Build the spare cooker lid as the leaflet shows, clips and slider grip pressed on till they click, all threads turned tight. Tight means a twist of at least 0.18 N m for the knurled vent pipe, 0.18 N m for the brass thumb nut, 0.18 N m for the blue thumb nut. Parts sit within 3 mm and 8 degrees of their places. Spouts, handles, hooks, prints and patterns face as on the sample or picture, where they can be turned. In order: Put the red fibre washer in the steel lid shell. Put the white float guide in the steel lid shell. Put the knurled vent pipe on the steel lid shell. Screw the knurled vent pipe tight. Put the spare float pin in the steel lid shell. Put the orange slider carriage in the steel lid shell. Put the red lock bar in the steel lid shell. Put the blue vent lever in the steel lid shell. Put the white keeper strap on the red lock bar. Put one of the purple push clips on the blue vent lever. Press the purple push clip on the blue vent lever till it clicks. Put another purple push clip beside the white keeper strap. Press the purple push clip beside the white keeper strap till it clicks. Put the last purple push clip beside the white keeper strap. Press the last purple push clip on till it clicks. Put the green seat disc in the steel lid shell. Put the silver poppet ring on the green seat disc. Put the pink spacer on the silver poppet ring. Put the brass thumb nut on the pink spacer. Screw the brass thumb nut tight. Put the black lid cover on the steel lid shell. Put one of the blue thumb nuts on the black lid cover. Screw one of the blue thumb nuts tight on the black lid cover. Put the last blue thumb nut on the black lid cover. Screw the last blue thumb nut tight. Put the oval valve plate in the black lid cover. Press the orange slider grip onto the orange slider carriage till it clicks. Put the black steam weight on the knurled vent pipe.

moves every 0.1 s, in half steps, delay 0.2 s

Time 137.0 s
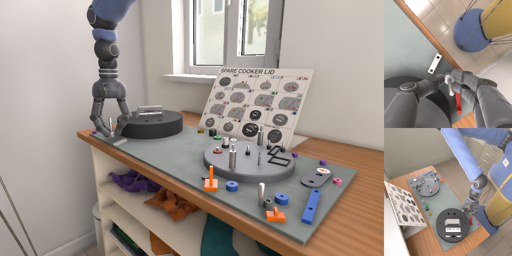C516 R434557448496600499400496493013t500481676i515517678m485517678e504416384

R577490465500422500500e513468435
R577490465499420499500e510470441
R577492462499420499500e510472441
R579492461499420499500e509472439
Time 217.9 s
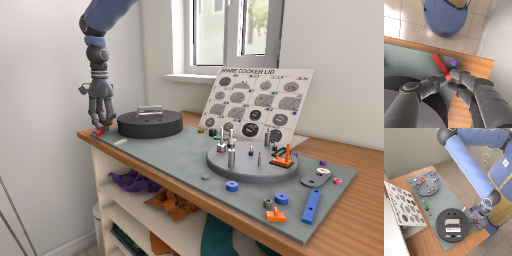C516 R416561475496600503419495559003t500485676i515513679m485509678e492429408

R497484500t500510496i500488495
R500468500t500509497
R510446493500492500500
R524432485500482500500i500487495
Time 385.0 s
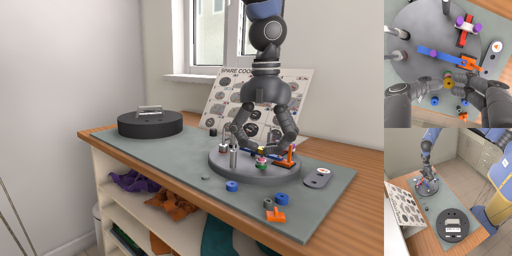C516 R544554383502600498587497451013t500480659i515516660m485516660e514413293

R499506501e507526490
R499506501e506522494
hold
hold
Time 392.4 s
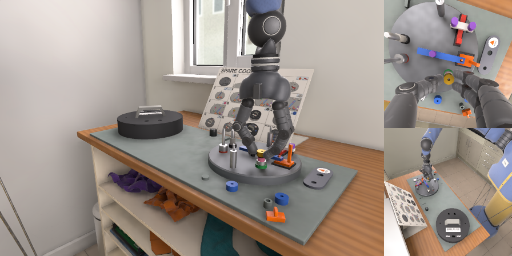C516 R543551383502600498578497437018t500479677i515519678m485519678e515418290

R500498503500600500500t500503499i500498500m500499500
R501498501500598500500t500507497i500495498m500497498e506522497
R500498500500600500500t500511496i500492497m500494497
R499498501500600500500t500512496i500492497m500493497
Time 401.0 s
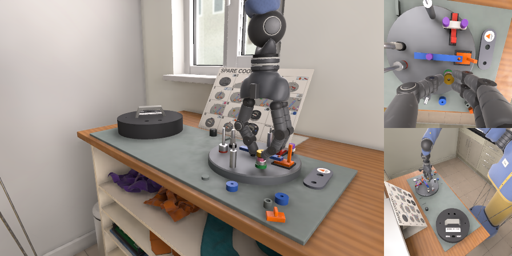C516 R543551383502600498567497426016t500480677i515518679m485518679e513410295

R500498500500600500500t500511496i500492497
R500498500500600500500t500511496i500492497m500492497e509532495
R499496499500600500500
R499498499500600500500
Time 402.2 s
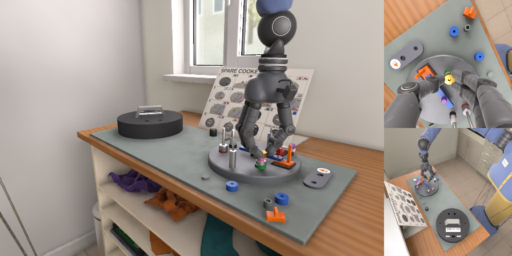C516 R544551383497600500400497493013t500482677i515517678m485517678e517426286

R496498498500596500500
R496498498500596500500e500522486
R496498501500594500500
R496496501501594499500
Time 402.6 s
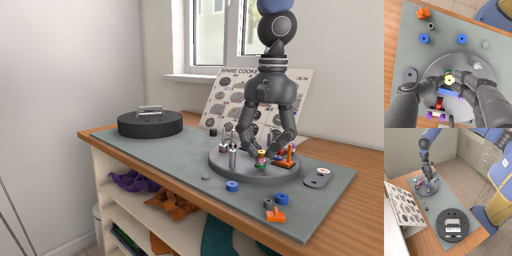C516 R544551382497600502421497561013t500482677i515516678m485517678e517432282

R496496501501596499500e499518484
R496498501500596500500
R494498503501596501500
R494498503501596501500e502518496
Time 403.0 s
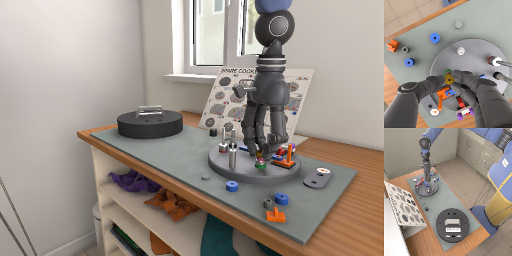C516 R544551382500600503480497598013t500482677i515517678m485517678e516435279

R496496501500594500500
R496498501500594500500
R496498501500596500500e503516500
R496496501500596500500
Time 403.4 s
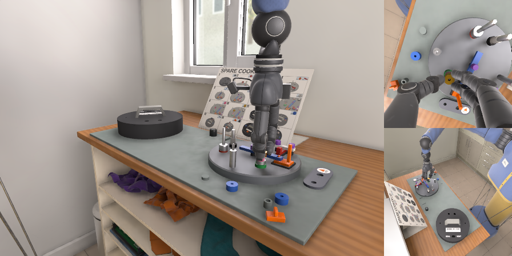C516 R543551382501600503549497587013t500482677i515517678m485517678e517438279

R497498503500596500500e504512507
R497498503500578500500
R499496501500540500500
R497498500
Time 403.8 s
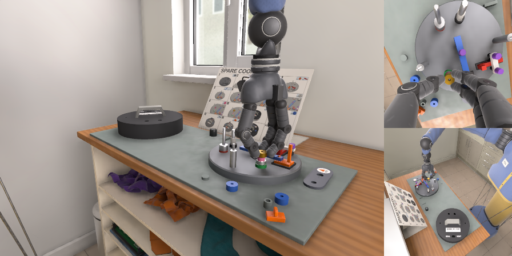C516 R543552383503600501594497534013t500482677i515516678m485517678e518441280

hold
hold
R497498500499492499500t500506498i500496499m500496499e500494503
R497496500499482499500t500501500i500499500m500499500e499484501
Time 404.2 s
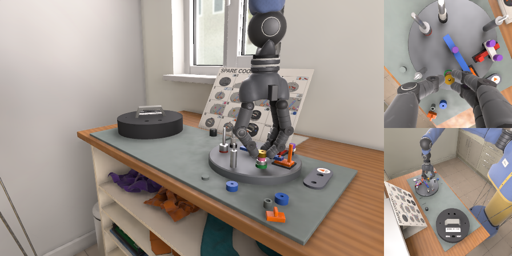C516 R543552383503600501599497516012t500482677i515517678m485517678e518441280

R499496501500470500500t500499500i500501500m500502500
R499498501500456500500t500497500i500502500m500503500
R500498500500434500500t500496500i500504500m500504500e497494494
R500496500500416500500i500504500m500504500
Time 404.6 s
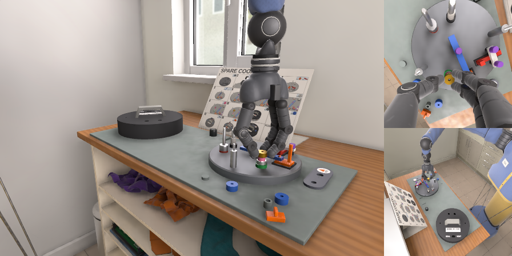C516 R543552383503600501594497533015t500480677i515518679m485518678e517439280

R499496501500408500500m500502500e497490497
R497498500500406500500
R499496499500406500500e497488497
R500496500500406500500
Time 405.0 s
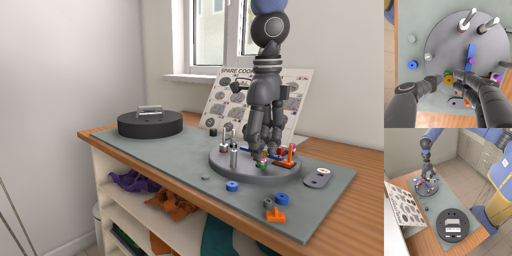C516 R543552383502600503557497582022t500477677i515522679m485522678e517436280

R500496500500406500500
R499498501500404500500e500488508
R499496501501404499500
R500494503500406497500e500484511
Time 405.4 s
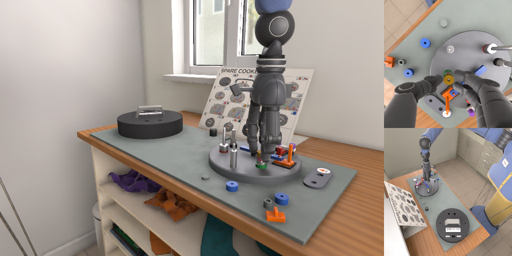C516 R544552382499600503490496599023t500477677i515522679m485522678e516434280

R499498501499406499500
R498496504500406500500e501480518
R499498501500406500500
R499496501499406499500
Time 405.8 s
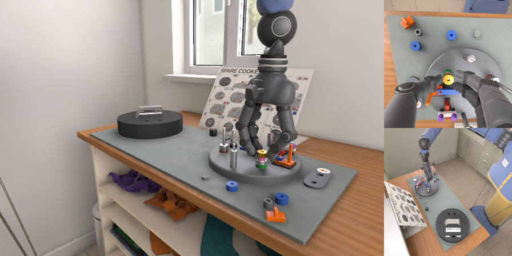C516 R544552383497600502427496568023t500477677i515522679m485522678e516430282

R497496503499404499500e501480521
R498496504500402500500
R497496503500402500500
R497496503499402499500e499478523
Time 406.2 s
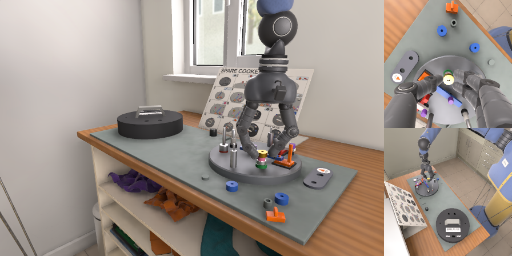C516 R544552383496600500400496503023t500477677i515522679m485522678e516425286

R496496504499402499500
R496498504500400500500e498478521
R496498504500400500500
R496496501500402500500e495476518
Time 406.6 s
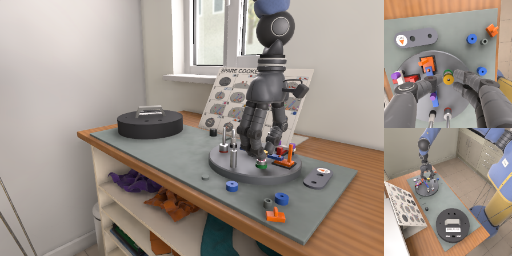C516 R544552383497600497424496435023t500477677i515522679m485522678e516420291

R494496500500402500500
R496496501500402500500
R496498501500402500500e494474514
R496496501500402500500
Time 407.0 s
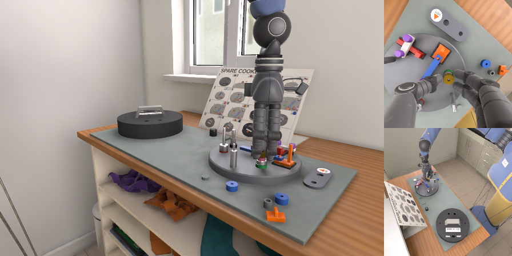C516 R544552383499600496488496401023t500477677i515522679m485522678e515414295

R493494501500402497500
R494496500500402497500
R496496498500402500500e493480507
R496498498499400501500
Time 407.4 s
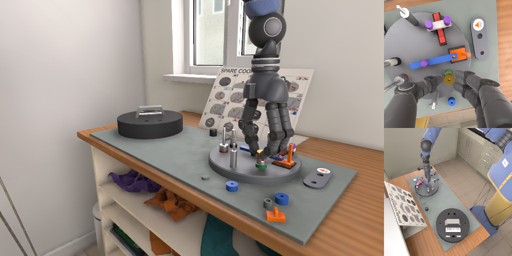C516 R543552384503600497558496419023t500477677i515522679m485522678e513408298

R496498498500424500500
R497498500500464500500
hold
hold
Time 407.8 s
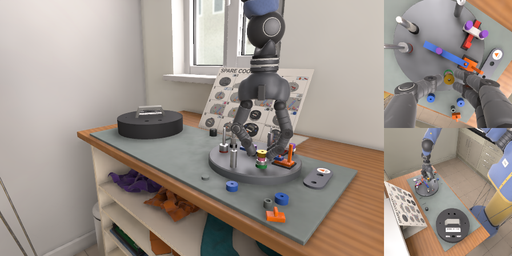C516 R543552383503600499594497467023t500477677i515522679m485522678e511403299

hold
R497496503500524500500t500507500i500494500m500495500e512532486
R497496503500548500500e521566467
R497498500500570500500i500494500m500495500e522574465
R500498500500584500500t500501499i500493499m500499500
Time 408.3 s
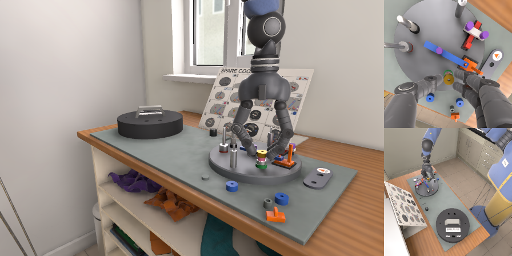C516 R543551384503600499593497462021t500478677i515521679m485521678e512405298

R500498503500592500500t500505498i500497499m500497499
R497498503499596499500t500509496i500495498m500495498e508526500
R499498501499600499500t500513495i500493497m500492497
R500498500500600500500e507526496
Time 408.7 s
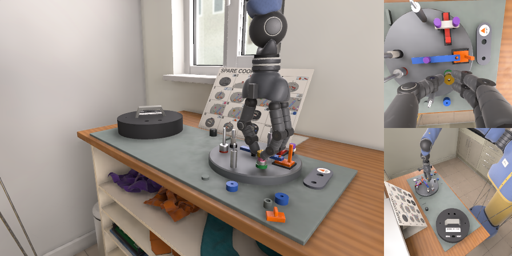C516 R544551383502600497556497417014t500481677i515516679m485519679e515416293

R500498500500598500500i500492497
R499498499500598500500
R499498499500600500500e506528489
R497496500500598500500
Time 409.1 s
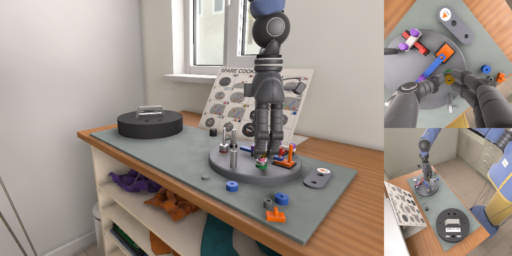C516 R544552384499600496485496401012t500482677i515516678m485518678e516421292

R497498500500592500500e502516490
R497498500500590500500e500508492
R497496500500592500500
R497498500500596500500
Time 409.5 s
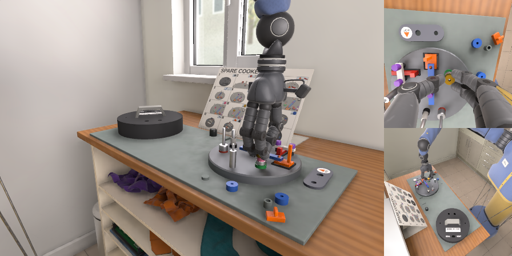C516 R544552383497600498423496436012t500482677i515516678m485518678e517425289

R499498499500598500500e502526484
R499498499500596500500
R497496500500594500500
R496498498500596500500e500526483
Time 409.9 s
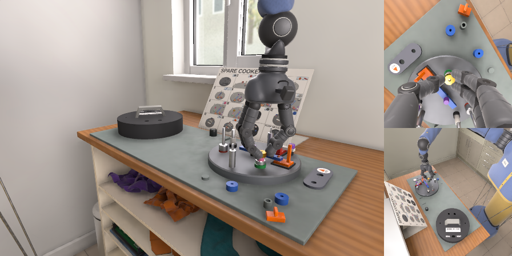C516 R544552383496600500400496502012t500483677i515516678m485518678e517429286

R494498500500596500500
R494496500500594500500e499520484
R496498501500594500500
R496498501500596500500e500518489
